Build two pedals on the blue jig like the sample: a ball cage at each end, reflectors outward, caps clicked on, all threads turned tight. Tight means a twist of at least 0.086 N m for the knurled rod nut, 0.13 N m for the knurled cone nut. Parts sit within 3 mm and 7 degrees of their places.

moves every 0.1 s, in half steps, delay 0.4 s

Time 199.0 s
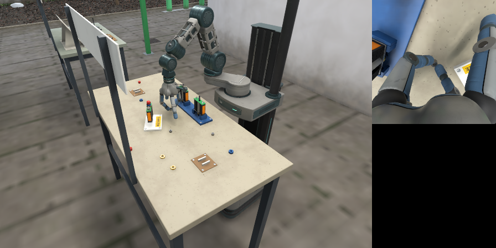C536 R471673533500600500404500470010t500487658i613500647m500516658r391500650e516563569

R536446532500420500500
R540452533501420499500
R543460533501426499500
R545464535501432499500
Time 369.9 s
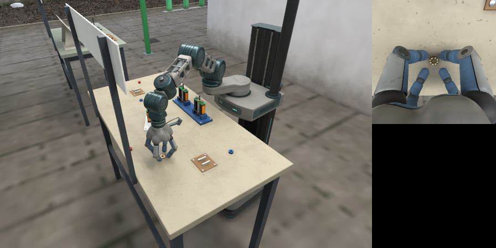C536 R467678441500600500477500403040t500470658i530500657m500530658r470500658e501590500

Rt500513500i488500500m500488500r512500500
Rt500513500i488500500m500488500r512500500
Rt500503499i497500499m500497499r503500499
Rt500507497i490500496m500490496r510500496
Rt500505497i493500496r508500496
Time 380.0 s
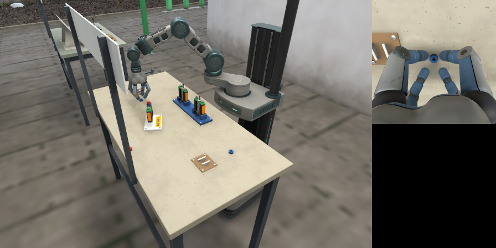C536 R422676569500600500477500403039t500471658i529500658m500529658r471500658e486579577

Rt500505500i495500500m500495500r505500500
hold
Rt500505500i495500500m500495500r505500500
Rt500505500i495500500m500495500r505500500
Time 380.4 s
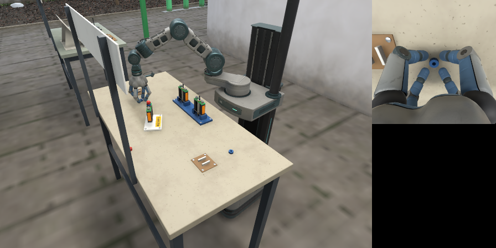C536 R422679569500600500477500403038t500471658i529500658m500529658r471500657e485580577

Rt500505500i495500500m500495500r505500500
Rt500505500i495500500m500495500r505500500
Rt500505500i495500500m500495500r505500500
Rt500505500i495500500m500495500r505500500
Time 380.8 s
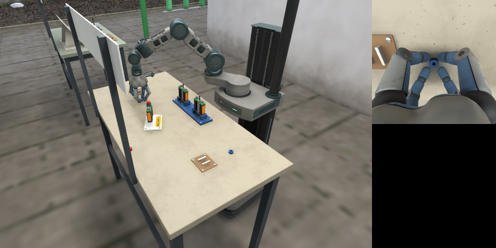C536 R422679569500600500477500403029t500476658i524500658m500524658r476500658e485580577

Rt500501500i499500500m500494500r501500500
Rt500503499i495500498m500496498r504500498
Rt500504497i493500496m500494496r506500496
Rm500495497
Rt500504498i494500497m500495497r506500497
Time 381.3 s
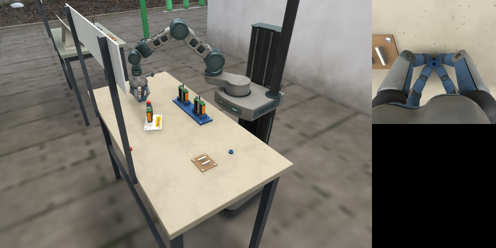C536 R422679569500600500477500403018t500482658i519500658m500519658r481500658e485580577

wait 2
R503484500
R509468497500498500500
R528450495500482500500
R550440491500466500500
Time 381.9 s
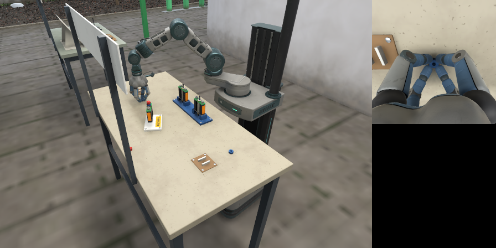C536 R422679569500600500477500403017t500482657i518500657m500518657r481500657e485580577

R565438490500450500500
R574442487500438500500
R575446486500430500500
R575450486501426499500
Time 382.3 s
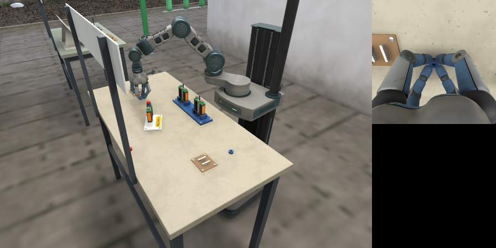C536 R425673568500600500482500402017t500482657i518500657m500518657r481500657e489577578

R574456487501426499500
R574458487500424497500
R575460486500424497500
R577460484500426497500
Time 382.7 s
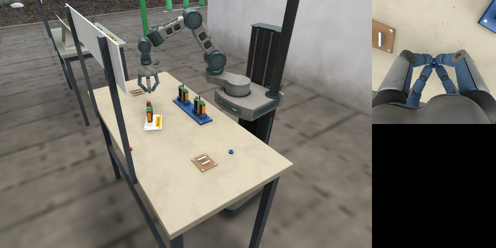C536 R440661565499600500525500403017t500482657i518500657m500518657r481500657e505567580

R578462486500426497500
R581464486499428499500
R585466484500436500500
R585468484501444499500
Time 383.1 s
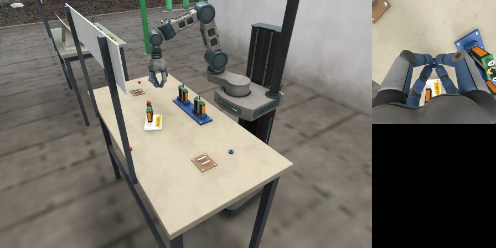C536 R458651562499600500578501437017t500482657i518500657m500518657r481500657e524560585

R578478486500458497500
R567490488500474497500
R547504491500488497500
R526512492
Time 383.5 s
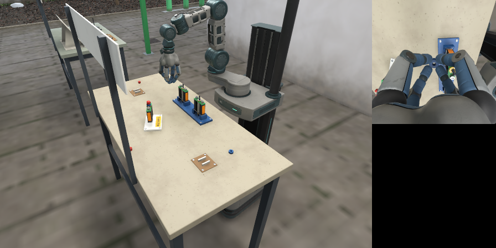C536 R473644559499600500597501478017t500482657i518500657m500518657r481500657e536559589

R509510497
R503504500
hold
hold
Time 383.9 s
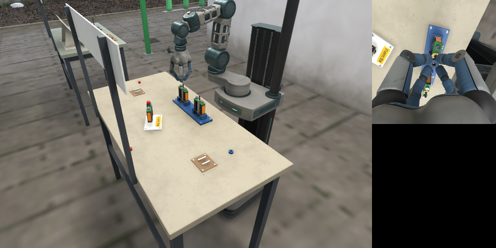C536 R488641556499600500600501500017t500482657i518500657m500518657r481500657e546559595

R500508500
R500516500
R499518501
R497518500
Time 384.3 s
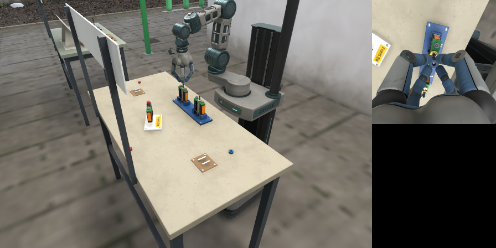C536 R489643556500600500600500500017t500482657i518500657m500518657r481500657e546559596

R500518500
R500516500
R500516500
R500514500
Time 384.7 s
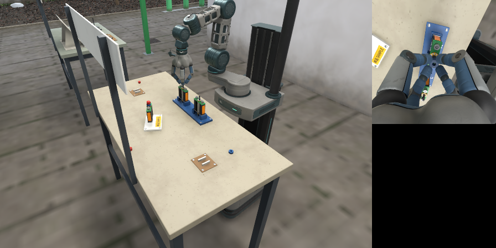C536 R489646556500600500600500500017t500482657i518500657m500518657r481500657e545559595

hold
hold
Rr505500499
hold
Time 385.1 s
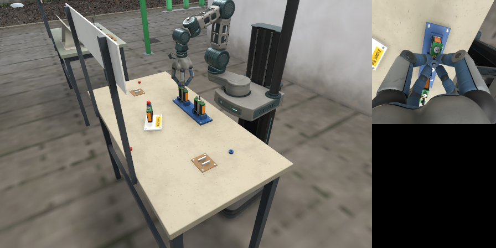C536 R489650556500600500600500500017t500482657i518500657m500518657r481500657e544559594

R501500499499508501500t500505498i492500497m499493497r506500498
R501500499500546500500t500506497i491500496m499491496r508500496
R500500500500588500500i490500495r508500496
R499500499500608500500
R500500500500612500500e496498501
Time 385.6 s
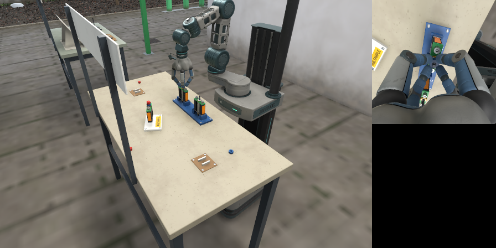C536 R489650556500600500600500500017t500482657i518500657m500518657r482500658e544559594

R500500500500612500500
R501500499500612500500
R500500497500612500500
R499500499500610500500
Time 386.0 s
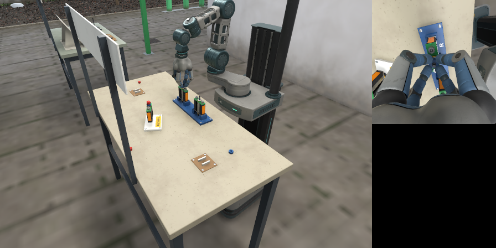C536 R489650556500600500586500448016t500483657i518500657m500518657r482500657e545559594

R500500500500610500500
R499500499499612499500
R499500499499612499500
R500500500500612500500e497500503
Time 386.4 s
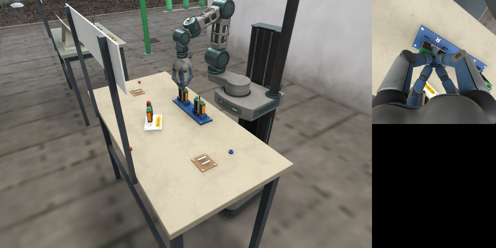C536 R489650556500600500519500402016t500482657i518500657m500518657r482500657e545559594

R500500500500612500500
R500500500500612500500
R499500499500612500500
R500500500500612500500
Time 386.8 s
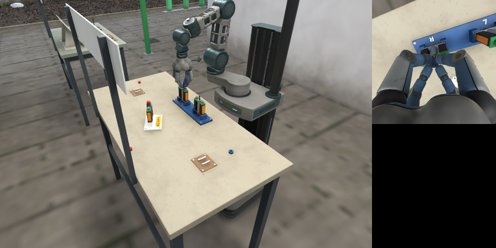C536 R489650556500600500433500426016t500482657i518500657m500517657r482500657e545559594

R500500500500612500500i492499496r509499495
R500500500500612500500
R500500500500612500500
R500500500499612501500i492499496r509499496
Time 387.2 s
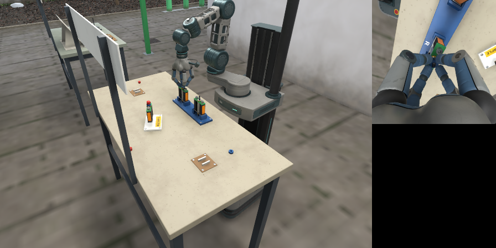C536 R489650556500600500401500490016t500482657i518500657m500517657r482500657e545559594

R499500499500612500500e500500500
R499500499500612500500
R500500500500612500500
R501500499500612500500
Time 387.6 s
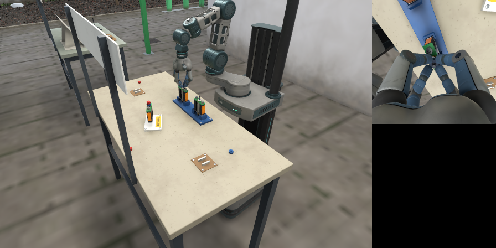C536 R489650556500600500426500567016t500482657i518500657m500518657r482500657e545560593

R500500500500612500500
R500500500500604500500
R499500499500564500500i492499496m499492496r508499496
R500500500500524500500
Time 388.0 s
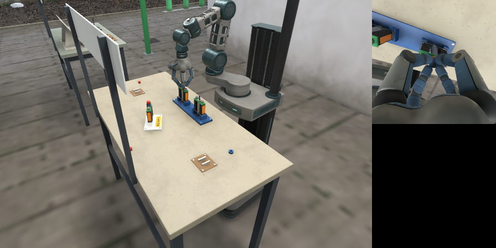C536 R489650556500600500500500600016t500483657i518500657m500518657r482500657e546560593

hold
hold
R500496500t500504498i494499497m500494497r506499497
R500492500t500501499i498500499m500498499r502500499
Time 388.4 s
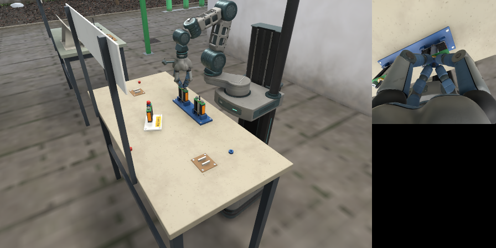C536 R489650556500600500563500577016t500483657i518500657m500518657r482500657e547561591

R500494500500498500500t500499500i501500500m500501500r499500500
R500500500500490500500t500496501i504500501m500504501r496500501
R499500499500454500500e493494507
R501500499500414500500
